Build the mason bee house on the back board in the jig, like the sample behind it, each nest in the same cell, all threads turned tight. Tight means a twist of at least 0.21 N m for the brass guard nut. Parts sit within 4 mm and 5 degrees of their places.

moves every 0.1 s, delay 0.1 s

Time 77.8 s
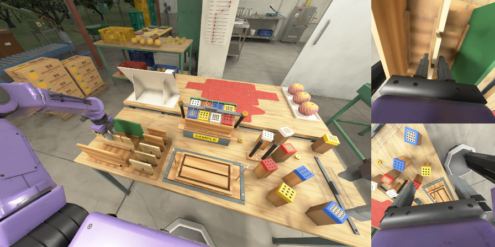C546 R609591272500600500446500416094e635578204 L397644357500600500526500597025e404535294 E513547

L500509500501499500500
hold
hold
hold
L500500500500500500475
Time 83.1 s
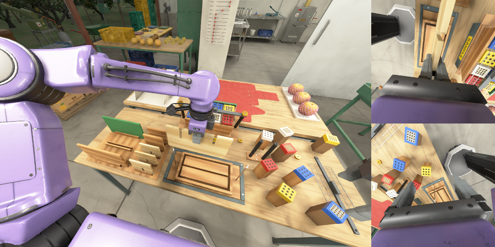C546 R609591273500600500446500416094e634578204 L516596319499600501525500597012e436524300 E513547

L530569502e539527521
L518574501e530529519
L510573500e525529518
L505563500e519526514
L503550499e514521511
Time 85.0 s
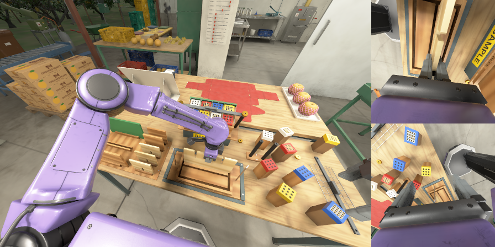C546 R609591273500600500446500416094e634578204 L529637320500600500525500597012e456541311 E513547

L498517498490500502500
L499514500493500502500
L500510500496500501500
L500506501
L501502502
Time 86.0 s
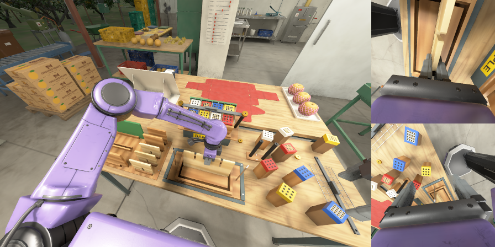C546 R609591272500600500446500416094e635578204 L529644320498600491525510596012e458546313 E513547

L498509494507500498500
L498510495505500498500e501498499
L499509496504500499500e501500500
L499507497e501502501
Le501500500
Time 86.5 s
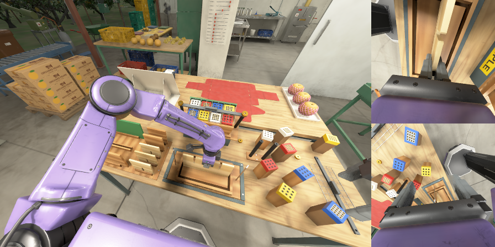C546 R609591273500600500446500416094e634578204 L528647318500600499525501597012e459545313 E513547

hold
hold
hold
L499502500500500500513
hold
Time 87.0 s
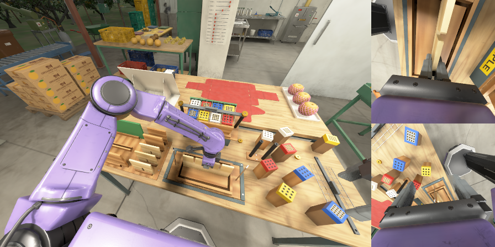C546 R609591272500600500446500416094e635578204 L528648318500600500525500597017e459545313 E513547

hold
L500500500
L500498500
L500491500
L500482500
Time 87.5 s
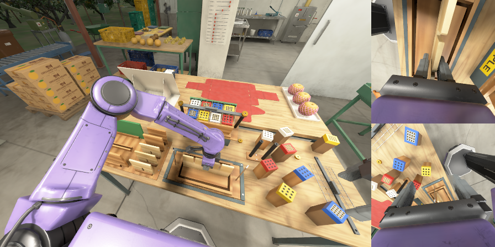C546 R609591273500600500446500416094e635578204 L528648318500600500525499597025e459545313 E513547

L500470500
L499461500
L495453500e481478491
L488449500e474477490
L473451499e461476490
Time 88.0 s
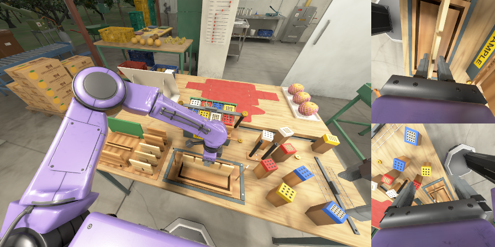C546 R609591273500600500446500416094e634578204 L527633318500600501525499597025e453537310 E513547

L457457500
L442468499
L433478499
L429487499e430496483
L427493499e428503481
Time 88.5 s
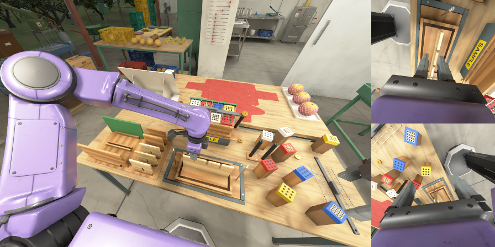C546 R609592273500600500446500416094e635578204 L506621317501600501525499597025e431530304 E513547

L427496499e427509478
L426498499e428514473
L427501499e429520469
L427505498e430528466
L428511498e434537464
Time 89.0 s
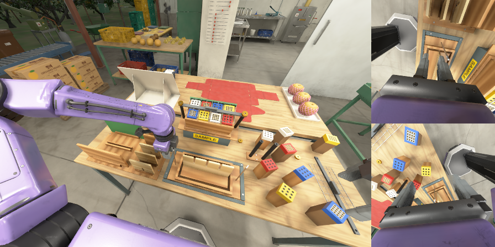C546 R609591272500600500446500416094e635578204 L478619317501600501525499597025e402536293 E513547

L431519498e437546463
L439530498e448552467
L450539498e460554474
L466540499
L480535500
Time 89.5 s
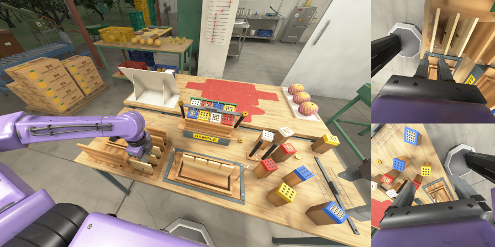C546 R609591273500600500446500416094e635578204 L456630317501600500525499597025e382555281 E513547

L491523500
hold
hold
hold
hold
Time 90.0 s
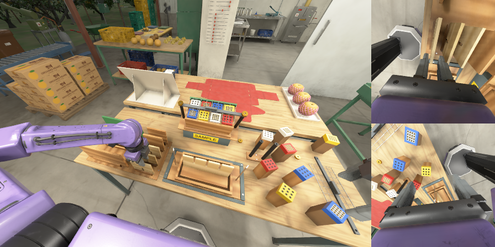C546 R609591273500600500446500416094e634578204 L454636317500600501525499597025e381558281 E513547

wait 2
L499507500
L499515500
L498524499
L499530500500501500500
L499533500
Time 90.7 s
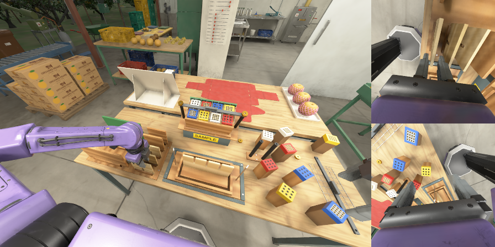C546 R609591273500600500446500416094e635578204 L453641316500600500525500597025e382558282 E513547

L500533500
L500531500
L500526500
L500518500
hold
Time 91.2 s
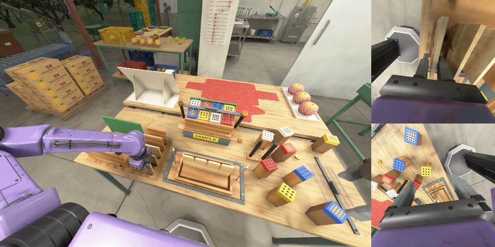C546 R609591272500600500446500416094e635578204 L453653316500600500526500597025e385559287 E513547

hold
hold
hold
L500500499500500500475
Le499503499
hold
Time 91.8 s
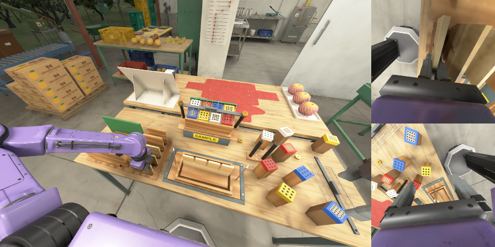C546 R609591272500600500446500416094e635578204 L453654316500600500526500597011e385559288 E513547

L500500500
hold
hold
L500491500
L500481500
L500467500
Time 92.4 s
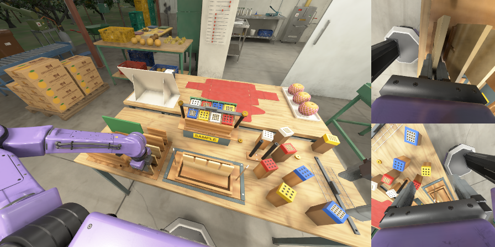C546 R609591272500600500446500416094e635578204 L453653316500600500526500597011e384559287 E513547

L501456500500499500500e492496484
L503444500499498500500e492492483
L506434501499496500500e497485486
L512429501499493500500e504473491
L518428501500489501500e511466498
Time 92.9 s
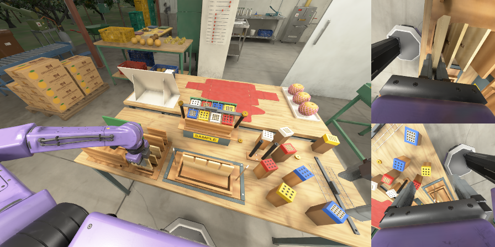C546 R609591273500600500446500416094e635578204 L454634317501600500523500597011e382555280 E513547

L527433502500484501500e521458506
L535440503500480501500e529452510
L541452504500477500500
L545464504500475499500
L546476504500474499500
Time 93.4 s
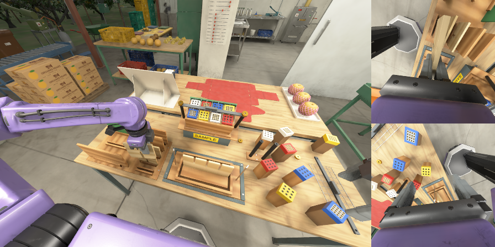C546 R609591273500600500446500416094e635578204 L465610318499600501500499600011e393537284 E513547

L546484504500473499500
L545491504500473499500
L545495504500473499500e547473514
L546497504500474499500e548477513
L546498505500474499500e549480511
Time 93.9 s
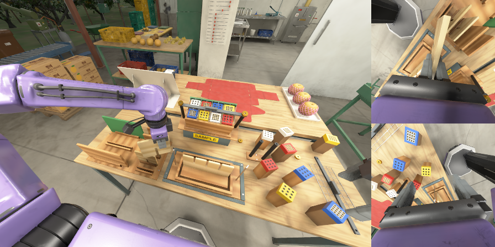C546 R609591273500600500446500416094e635578204 L481604319499600500469500595011e407526287 E513547

L546498505500474499500e550482508
L546498505500473500500e550484506
L546498504500473500500
L545498504500473500500
L545498504500473499500
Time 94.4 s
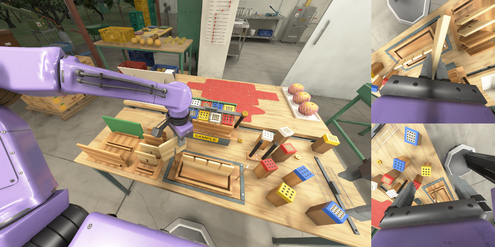C546 R609591273500600500446500416094e635578204 L500603321499600500435500576011e430518291 E513547

L545498504500474499500
L545498505501474499500
L545498505501474499500
L545501505501474500500e546502499
L543507504500475500500
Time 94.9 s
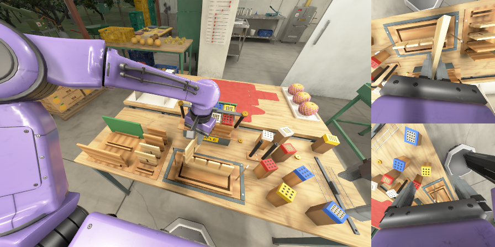C546 R609591273500600500446500416094e635578204 L516603323500600500414500552011e446516290 E513547

L536519503500480500500
L526531502500486499500
L515533502500492499500
L506529501500495499500
L501518500
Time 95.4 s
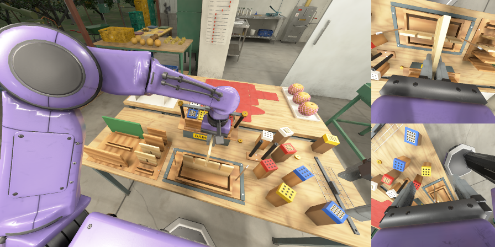C546 R609592273500600500446500416094e634578204 L529611324500600500404500528011e461520292 E513547

hold
L499503500500499500500
hold
L500500500
hold
hold
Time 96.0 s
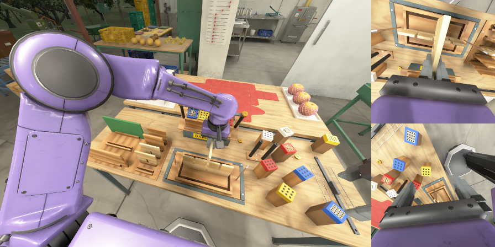C546 R609591273500600500446500416094e634578204 L530615324500600500403500525011e463520292 E513547

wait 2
L500502500
L500505500
L500507500
L500508499
L500508499
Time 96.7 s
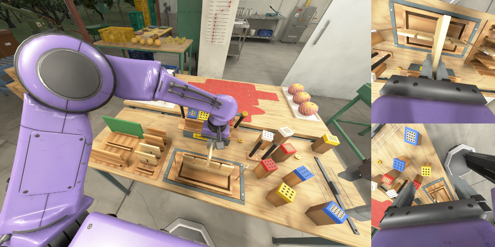C546 R609591272500600500446500416094e634578204 L530616324500600500403500525011e463521293 E513547

L500508499
L500508500
L500508500
L500507500
L500508500
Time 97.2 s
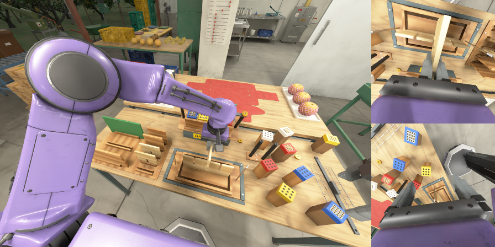C546 R609591273500600500446500416094e634578204 L530620324500600500403500526011e464522294 E513547

L500512500
L499518500
L499524500
L500529500e508512509
L500532500e509514509
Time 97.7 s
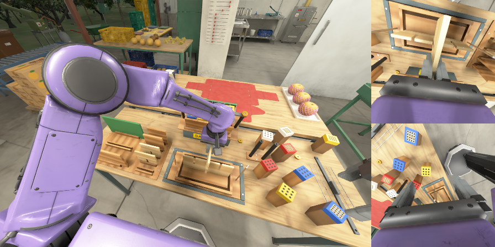C546 R609591273500600500446500416094e635578204 L530627324500600500403500525011e467524295 E513547

L500533500e510515510
L500533500e511515508
L500533500e511515508
L500533500e512516508
L499532500e511516507
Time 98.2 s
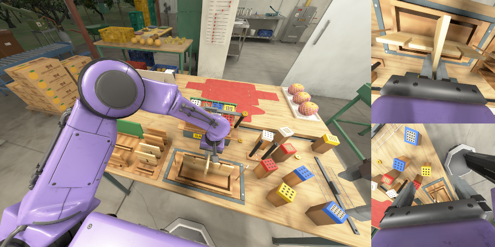C546 R609591273500600500446500416094e635578204 L530639324500600500403500525011e471530299 E513547

L499529500e510514506
L500523500e508512505
L500514500
hold
hold
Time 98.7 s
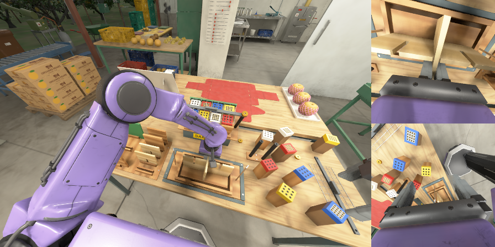C546 R609591273500600500446500416094e635578204 L530648324500600500403500525011e474535301 E513547

hold
L500501500
hold
L500501500500500500514
hold
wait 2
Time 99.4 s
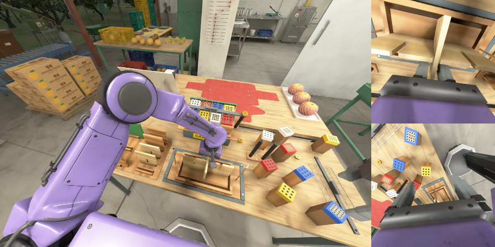C546 R609591273500600500446500416094e635578204 L530648324500600500403500525025e474535301 E513547

L500495500
L500486500
L500475500
L499464500
L497454500500502500500
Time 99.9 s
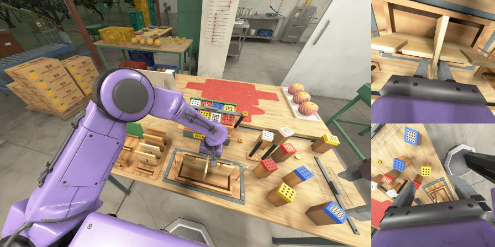C546 R609591272500600500446500416094e634578204 L530642324500600500403500525025e472532299 E513547

L492447500500505500500
L484447500500510500500e465475492
L473454501500516500500
L465466502499521500500
L460478503499524501500
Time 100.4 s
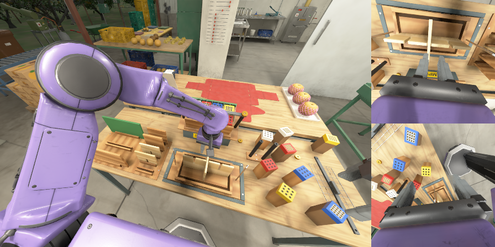C546 R609591273500600500446500416094e634578204 L525625325500600501407500536025e463524296 E513547

L458487503500526501500
L457493503500526501500
L457496503500526500500
L458498502500526500500e453505504
L458499502500526500500
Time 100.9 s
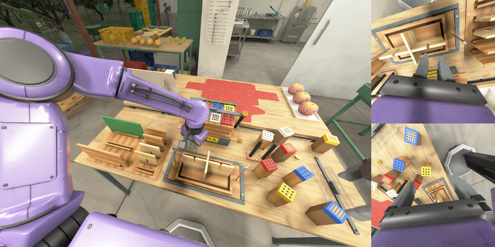C546 R609591273500600500446500416094e634578204 L509620326500600500424500565025e445521297 E513547

L458499503500526501500
L458499503500526501500
L458498503500526501500
L458498502500526500500
L458498502500526500500e453515494
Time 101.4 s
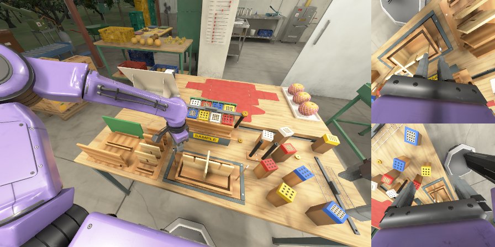C546 R609591273500600500446500416094e634578204 L491619327500600501455500589025e423524296 E513547

L457499502500526501500e453518493
L458499503500526501500
L458501503500526501500
L458503503500526501500
L458507503500526500500
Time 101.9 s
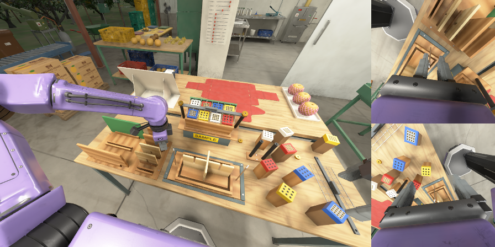C546 R609591272500600500446500416094e635578204 L474619328500600501488500599025e405532292 E513547

L458512502500525500500
L460521502500524500500e463534489
L463533502500521501500e469536493
L470540502500517501500
L481540501500512501500
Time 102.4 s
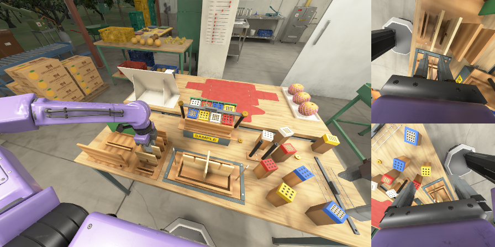C546 R609591273500600500446500416094e635578204 L460626329501600500517499599025e393542288 E513547

L490530500
L496517500
L499508500500501500500
L500502500
hold
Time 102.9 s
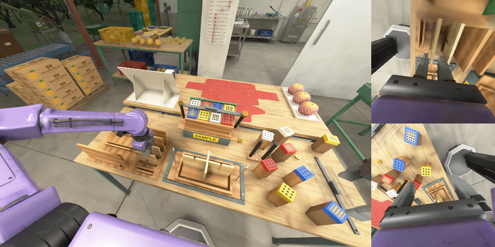C546 R609591273500600500446500416094e634578204 L457636329500600500525500597025e390548289 E513547

hold
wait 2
L500507500
L499514500
L499523500
L499529500
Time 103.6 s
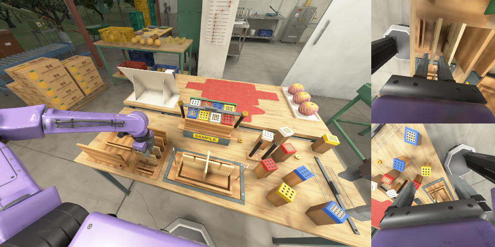C546 R609591273500600500446500416094e635578204 L457638329500600500525500597025e390548290 E513547

L500533500e506510513
L500533500e506511513
L500530500e506511512
L500526500e505508510
L500517500e504506507
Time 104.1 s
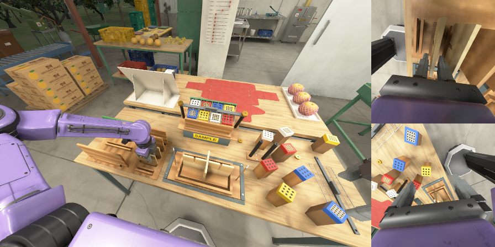C546 R609591272500600500446500416094e635578204 L456651329500600500525500597025e393552295 E513547

L500509500
L500503500
hold
hold
L500500500500501500475
hold
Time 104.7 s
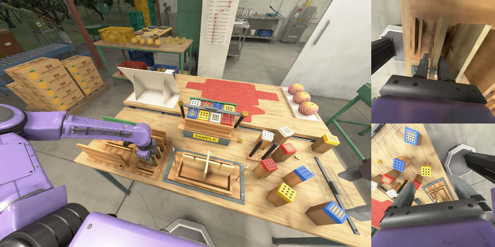C546 R609591273500600500446500416094e635578204 L457654329500600500525500597025e394553296 E513547

hold
hold
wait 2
L500491500
L500481500
L500467500
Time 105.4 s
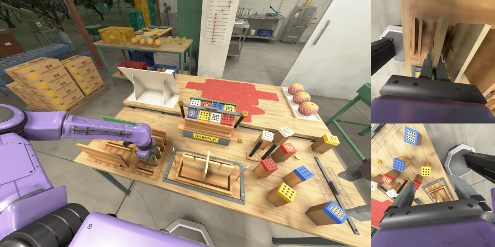C546 R609591272500600500446500416094e635578204 L457653329500600500526500597011e393553295 E513547

L501456500500499500500e491487483
L504443499500498500500e492483481
L508434499500496500500e495479481
L514428498500493501500e503471484
L521428497500490501500e512465488
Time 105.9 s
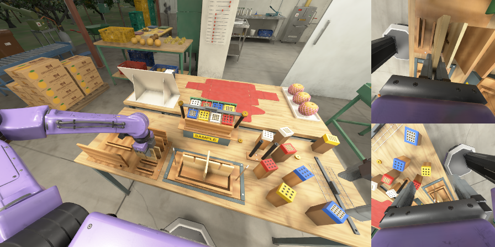C546 R609591273500600500446500416094e635578204 L458634329501600501523499597011e391546288 E513547

L531431496499485501500e523459494
L539437496499481500500
L546447495499477500500
L549458495500475500500
L551468495500474500500
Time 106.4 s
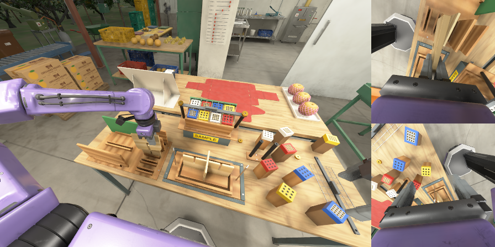C546 R609591273500600500446500416094e635578204 L471609327500600500501500600011e403529287 E513547

L552477494500473499500
L552484494500473499500e550474504
L552489494500473499500e550478504
L552494495500474499500e551482504
L552498495500474499500e552485503
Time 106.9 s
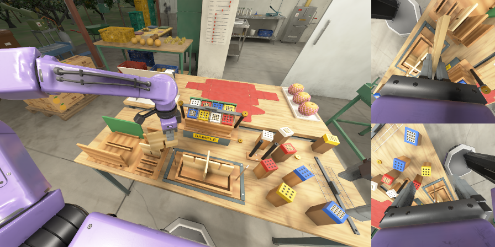C546 R609591273500600500446500416094e635578204 L488601326499600500469500595011e418520288 E513547

L552500495500474500500e553488501
L552501495500473500500e553491500
L552502495501473500500
L552502495501473499500
L552502495501474499500
